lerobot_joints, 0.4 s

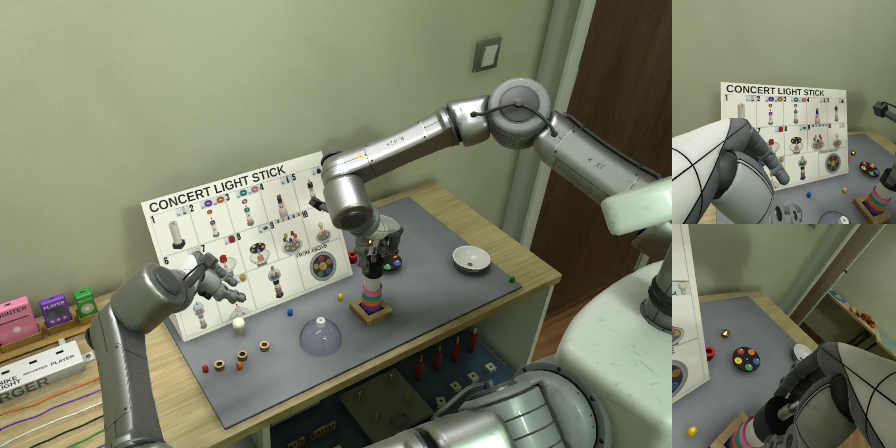R joints 113 19 -112 71 -75 94 -35, 607 1 153, 0 0 -100, 16 -99 0, 35, tips 14 24 134, 26 76 135, 7 75 135, -11 44 63. L joints 36 81 -32 91 -55 50 -172, 608 323 246, -11 -69 -71, -99 16 0, 13, tips 15 -30 134, 16 -71 135, 7 -47 80, -11 -43 71. Torso joints 645. Base. Camera -137 686 986, 64 -50 -59, -60 -80 3
{"right_j1.pos": 112.8, "right_j2.pos": 18.6, "right_j3.pos": -111.6, "right_j4.pos": 70.6, "right_j5.pos": -75.0, "right_j6.pos": 93.7, "right_j7.pos": -35.1, "right_grip.pos": 34, "right_thumb_x.pos": 14.3, "right_thumb_y.pos": 24.3, "right_thumb_z.pos": 133.9, "right_index_x.pos": 25.5, "right_index_y.pos": 75.9, "right_index_z.pos": 135.1, "right_middle_x.pos": 7.0, "right_middle_y.pos": 75.2, "right_middle_z.pos": 135.4, "right_ring_x.pos": -10.7, "right_ring_y.pos": 44.3, "right_ring_z.pos": 63.2, "left_j1.pos": 35.8, "left_j2.pos": 81.2, "left_j3.pos": -31.8, "left_j4.pos": 91.3, "left_j5.pos": -55.1, "left_j6.pos": 50.1, "left_j7.pos": -171.7, "left_grip.pos": 13, "left_thumb_x.pos": 15.2, "left_thumb_y.pos": -29.9, "left_thumb_z.pos": 133.8, "left_index_x.pos": 16.3, "left_index_y.pos": -71.5, "left_index_z.pos": 135.2, "left_middle_x.pos": 6.8, "left_middle_y.pos": -46.9, "left_middle_z.pos": 79.9, "left_ring_x.pos": -10.7, "left_ring_y.pos": -43.3, "left_ring_z.pos": 71.5, "t1.pos": 645.2, "forward.pos": 0.0, "left.pos": 0.0, "turn_left.pos": 0.0}

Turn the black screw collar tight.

{"right_j1.pos": 105.0, "right_j2.pos": 14.8, "right_j3.pos": -111.5, "right_j4.pos": 49.2, "right_j5.pos": -55.3, "right_j6.pos": 108.2, "right_j7.pos": -5.6, "right_grip.pos": 19, "right_thumb_x.pos": 15.3, "right_thumb_y.pos": 41.5, "right_thumb_z.pos": 129.9, "right_index_x.pos": 24.5, "right_index_y.pos": 67.4, "right_index_z.pos": 133.2, "right_middle_x.pos": 6.6, "right_middle_y.pos": 65.6, "right_middle_z.pos": 132.5, "right_ring_x.pos": -10.7, "right_ring_y.pos": 45.5, "right_ring_z.pos": 60.2, "left_j1.pos": 35.8, "left_j2.pos": 81.2, "left_j3.pos": -31.7, "left_j4.pos": 91.3, "left_j5.pos": -55.0, "left_j6.pos": 50.1, "left_j7.pos": -171.7, "left_grip.pos": 12, "left_thumb_x.pos": 15.1, "left_thumb_y.pos": -29.5, "left_thumb_z.pos": 133.8, "left_index_x.pos": 16.3, "left_index_y.pos": -70.8, "left_index_z.pos": 135.1, "left_middle_x.pos": 6.6, "left_middle_y.pos": -47.1, "left_middle_z.pos": 79.9, "left_ring_x.pos": -10.6, "left_ring_y.pos": -43.3, "left_ring_z.pos": 71.1, "t1.pos": 645.2, "forward.pos": 0.0, "left.pos": 0.0, "turn_left.pos": 0.0}
